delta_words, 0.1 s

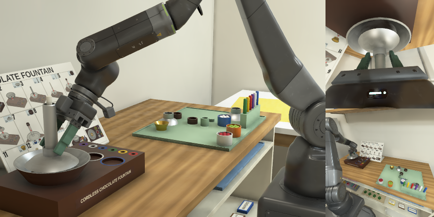R -257 323 962, -47 77 -43, 67 0 -74, 56. Base. Camera 1296, 0 23 97, 100 0 0

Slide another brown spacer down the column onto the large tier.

R right 0 tipaway 0
